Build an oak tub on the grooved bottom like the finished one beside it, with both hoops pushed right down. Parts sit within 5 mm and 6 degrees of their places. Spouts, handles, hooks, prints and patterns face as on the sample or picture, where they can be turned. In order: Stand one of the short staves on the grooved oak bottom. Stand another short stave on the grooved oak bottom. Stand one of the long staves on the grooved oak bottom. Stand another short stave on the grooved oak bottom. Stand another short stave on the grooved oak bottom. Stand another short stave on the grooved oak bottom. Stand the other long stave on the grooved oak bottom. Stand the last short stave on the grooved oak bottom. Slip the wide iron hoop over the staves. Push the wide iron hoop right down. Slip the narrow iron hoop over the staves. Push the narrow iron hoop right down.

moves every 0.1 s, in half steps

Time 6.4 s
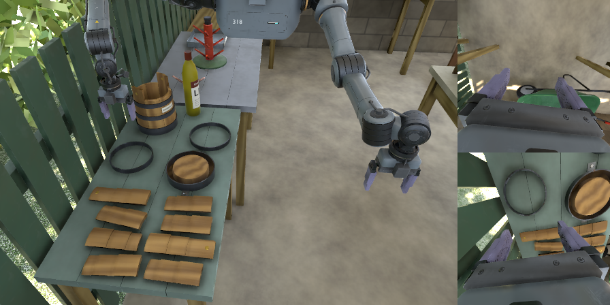C541 R394675505500600500599500488094e382571569 L612671407500600500599500488094e594617485

hold
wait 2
R500500500498498499500
R503500499498494499500
R503500499497492498500
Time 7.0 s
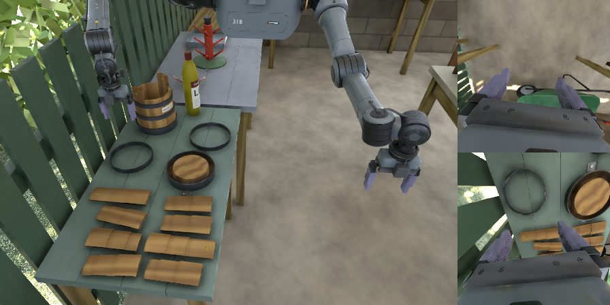C541 R395675505501600499599499490094e382571569 L612671407500600500599500488094e594617485

R504498498497492498500
R505498499495490497500e499504513
R507498495493488496500
R509500493493486496500
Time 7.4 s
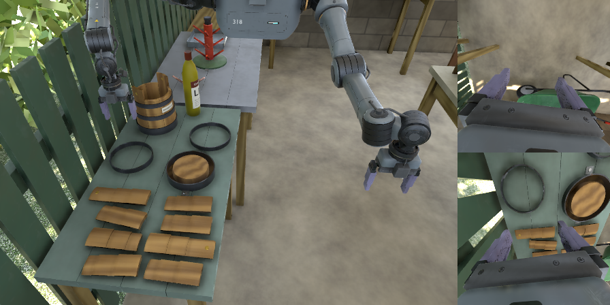C541 R396674504503600495600497498094e382573573 L612671407500600500599500488094e594617485

R511500493493484496500
R514500492491482495500e501516514
R519500491490480494500
R524498486490478494500
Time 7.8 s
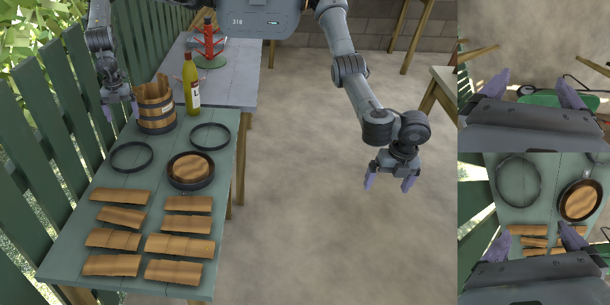C541 R399674502508599489599493512094e381578577 L612671407500600500599500488094e595617485

R529500482488474493500e500522507
R532498477485472494500e501526510
R540498475483470493500e503532511
R545496471482468494500e501538505 Le502504501
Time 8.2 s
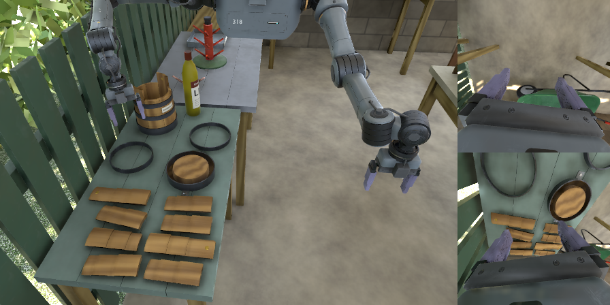C541 R406674497516597481594491534094e381584579 L612671407500600500599500488094e595617485

R551494468480464495500e503544502
R562490457478460494500e505548496
R567492460477460496500e506546490
R571484454474458497500e506542485
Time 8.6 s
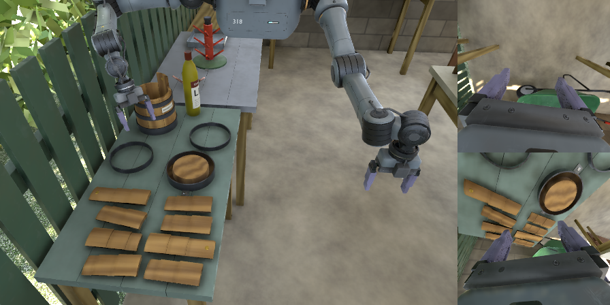C541 R419672489526592472580496560094e382594578 L612671407500600500599500488094e595617485

R578478453471456497500e509542477
R584470447470452499500e509542468
R590466449468450500500e511538462
R595460449465450500500e513536459
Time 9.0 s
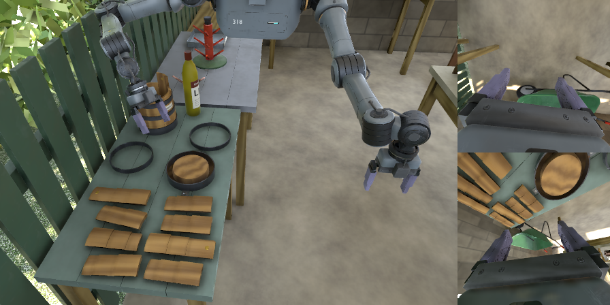C541 R438666478539585464553512584094e384603572 L612671407500600500599500488094e595617485

R600454452463448504500e515532451
R604448452461446507500e517528443
R607442456460444509500e518520437
R609436464457444510500e520512435
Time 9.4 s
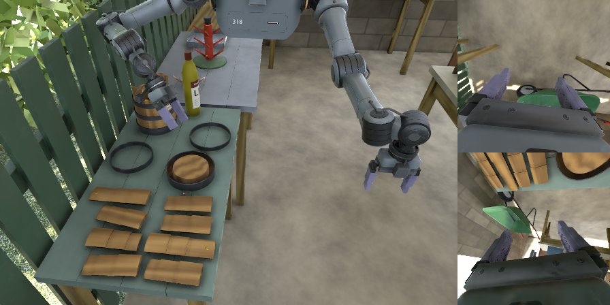C541 R461655468551576459514540591094e388609559 L612671407500600500599500488094e595617485

R610432470456444511500e520502430
R609430476455442513500e525500426
R607428484453442517500e525488426
R606430493452444518500e526482427
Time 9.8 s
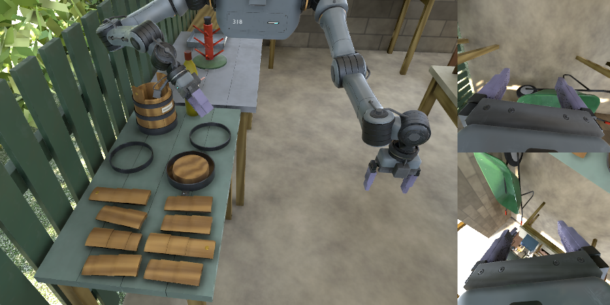C541 R485639462561568459471567568094e393609543 L612671407500600500599500488094e595617485

R602432500451444520500e528472428
R599436509450444522500e529464431
R591438514450444522500e532456433
R586444520451446525500e532450438
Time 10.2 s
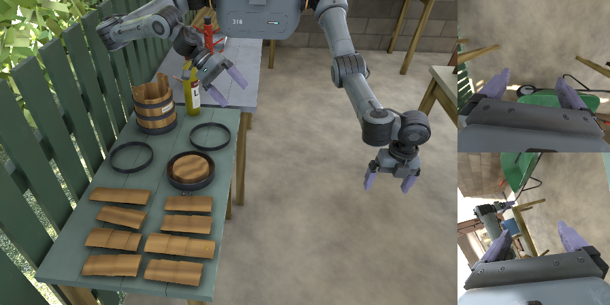C541 R507625463567564462439577520094e400601527 L612671407500600500599500488094e595617485

R580450526450448526500e531444444
R573458529452450527500e533438447
R565466531453450528500e537432452
R556470531455452529500e539432458
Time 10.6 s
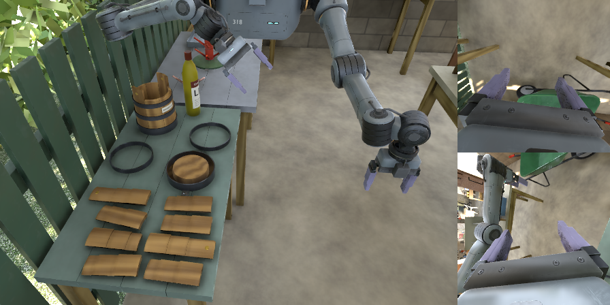C541 R524615470568565465427559466094e408587515 L612671407500600500599500488094e595617485

R549476531457454530500e537434464
R542484531457456530500e535432472
R534488529460460530500e533426480
R527494525462462529500e534428485
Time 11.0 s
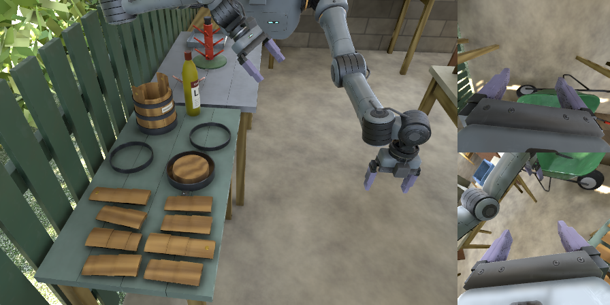C541 R533611476564569465435524428094e416572508 L612671407500600500599500488094e594617485

R522498522464464530500e534430490
R515498518467466529500e534436494
R509500517469468528500e532442498
R505502515469470528500e532442500
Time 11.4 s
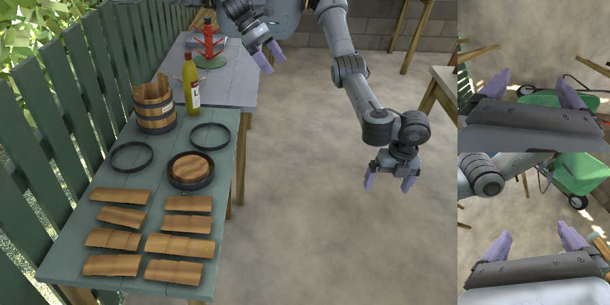C541 R537611481557573463455490411094e423557507 L612671407500600500599500488094e595617485

R504504509473474526500e530444504
R500506507476476525500e526448506
R497504505480478523500e525454508
R495504504481482521500
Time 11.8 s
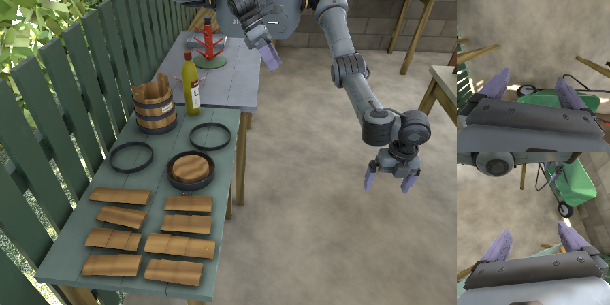C541 R537612482550576459477466409094e429546508 L612671407500600500599500488094e595617485

R495504501483484518500e520466509
R495502501486486515500
R493500500489490515500e516472509
R496502500490492513500
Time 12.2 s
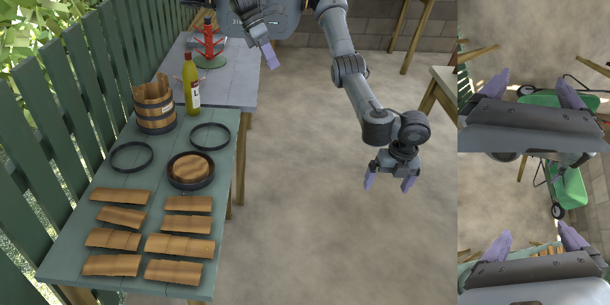C541 R536613483545577455492453412094e433539510 L612671407500600500599500488094e595617485

R497502498492494509500
R498500499495496504500e506488506
R498500499498498503500
hold
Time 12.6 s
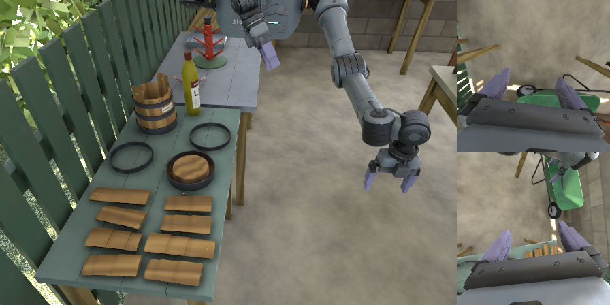C541 R535613482542578453498450414094e435536511 L612671407500600500599500488094e595617485

R500500500500500500500
hold
hold
hold
L501500498499500497500
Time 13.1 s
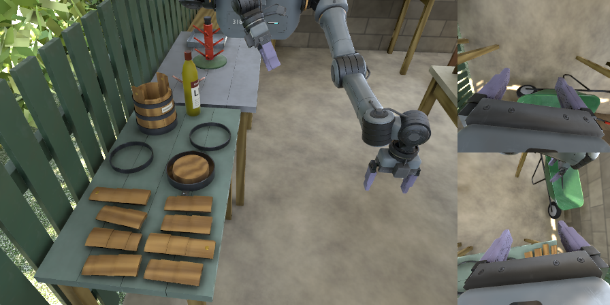C541 R535613482542578453498450414094e435536511 L612671407500600500599500488094e595617485

L505498496499500495500
L510496492499498490500
L514492487497498485500e498500499
L516490481496498479500e501506503
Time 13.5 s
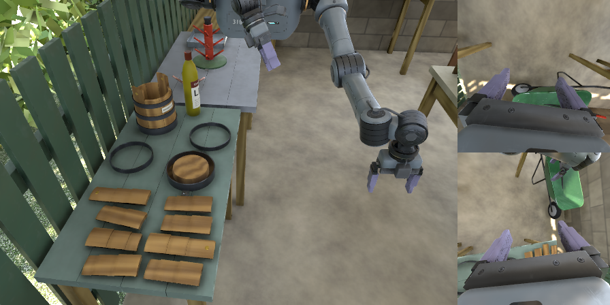C541 R535613482542578453498450414094e435537511 L614669405510600498599490489094e594617484

L520490477495498474500e498506503
L519482467489498471500e496504502
L517478459484500468500e496506502
L512474451482500464500e498508503
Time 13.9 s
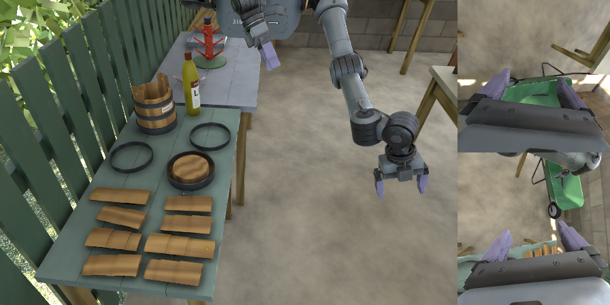C541 R535613482542578453498450414094e435536511 L618665397533594490594466492094e593618485

L503468444477502464500e498508503
L492464435470506464500e497510505
L477462429465510465500e497510505
L457462424462514471500e497510505
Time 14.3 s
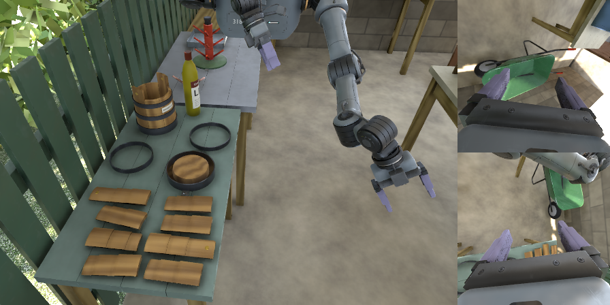C541 R535613482542578453498450414094e435536510 L615657382555577467581442499094e593619486

L435466420459520476500e497512505
L414472422456528481500e500516507
L398486424455538483500e510518511
L404510435464554479500e536522514
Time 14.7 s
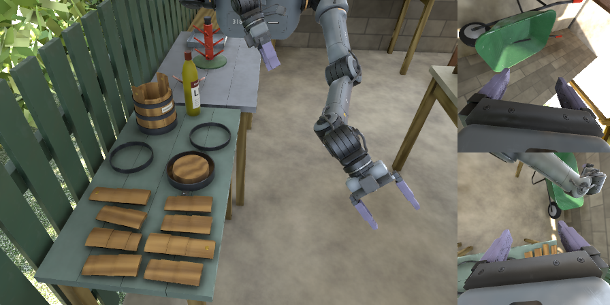C541 R535613482542578453498449414094e435536511 L595652365553552433571430502094e592621487

L440542456479568469500e573524522
L467558474495580460500e597514524
L448538479504590454500e587492514
L407496476504596449500e558468497
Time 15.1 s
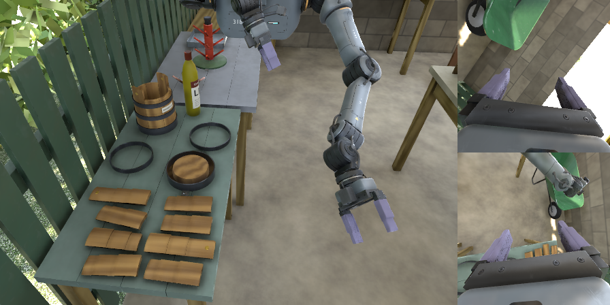C541 R535613482542578453498450414094e435537511 L582661359516538409537412469094e608623490

L381468481503598444500e532450481
L382472496500598433500e516440477
L402492512500596421500
L437514524498588416500
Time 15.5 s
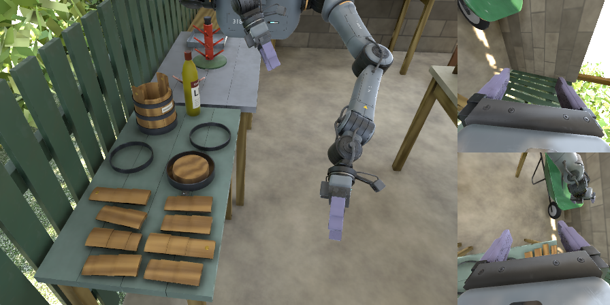C541 R535613482542578453498449414094e435536510 L559658360471544415462413468094e612611486

L474524529498580420500
L501526533500574426500
L525520533501568431500e500438484
L544516535502562437500e503438488
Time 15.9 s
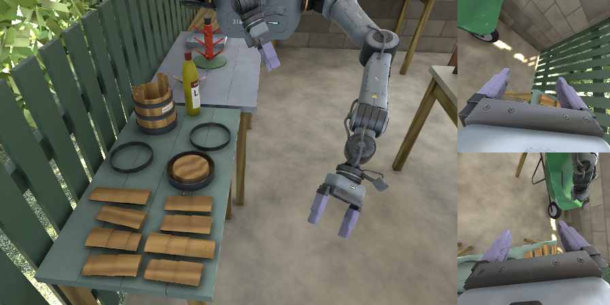C541 R535613482542578453498450414094e435537511 L560663367459564434414450505094e612598482

L560510533505556445500e500444493
L569504533506550450500
L572496531506544457500
L575490530508538463500
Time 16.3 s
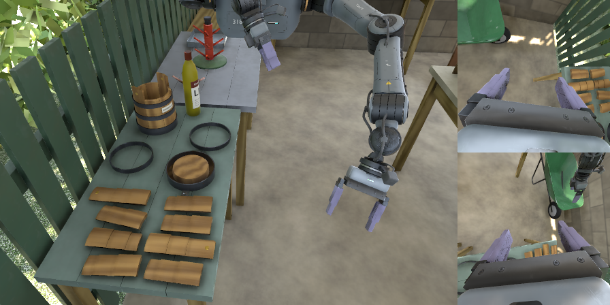C541 R535613482542578453498450414094e435536511 L576664374464580452409482537094e613587480

L573484526509532468500
L566480525509528473500
L559480523508524479500
L553482520507518483500
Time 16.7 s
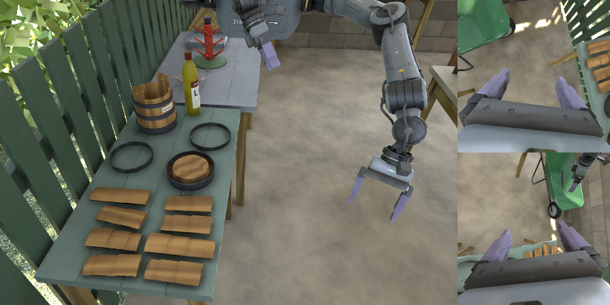C541 R535613482542578453498450414094e435536511 L591659379472588463416496554094e614579480

L544484516505514487500
L532484512504512489500
L523490509504508493500
L510494503502504497500
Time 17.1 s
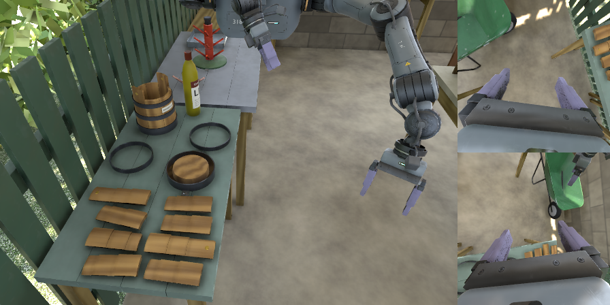C541 R535613482542578453498450414094e435536511 L597656382475591468420500561094e614576480

hold
L500500500
L500500500
hold
B500500499
B500500495
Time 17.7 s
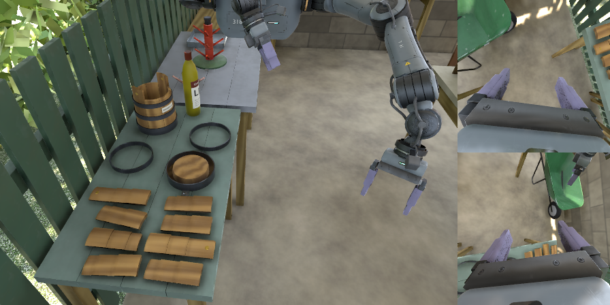C541 R535613482542578453497450414094e435536511 L597656382475591468421500561094e613575480

B501500486
B501500476
B502500467
B502499459
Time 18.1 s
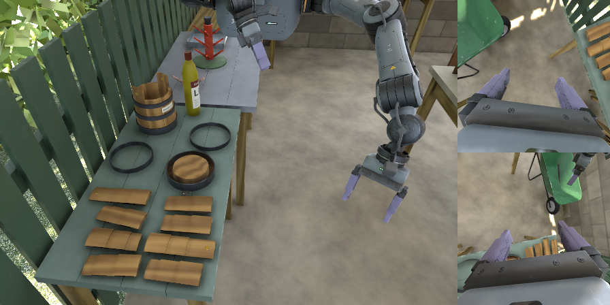C541 R527613482538578450490450414094e430536517 L580656376473591470426500567094e607575474

B503499451
B503500444
B503500438
B504499433
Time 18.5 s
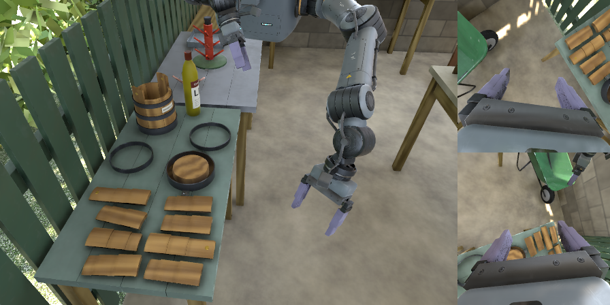C541 R509613482529578444475450417094e421536533 L543656369468591475439500579094e587575461

B504499428
B504499424
B504499421
B504499420
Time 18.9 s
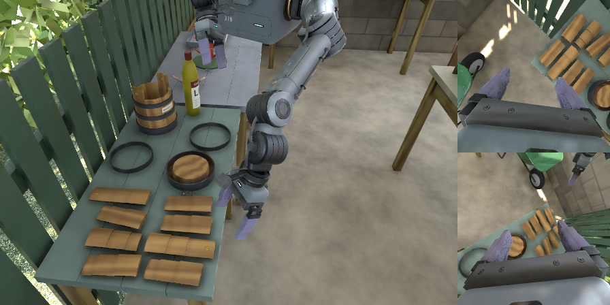C541 R486613488515578439456449426094e412537557 L492656370463591484460500592094e558575449

B504499421
B505500421
B505500423
B504499426
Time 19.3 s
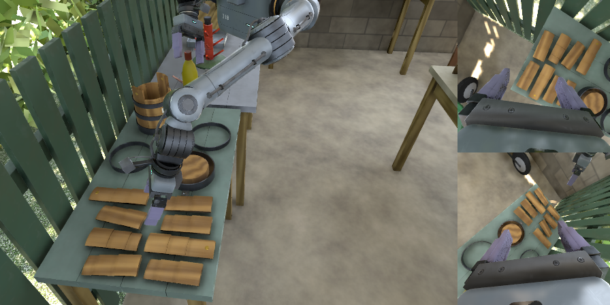C541 R465613498500578437440449438094e410537584 L442656382460591493483500599094e525575444

B503499431
B503499436
B503499442
B503500448
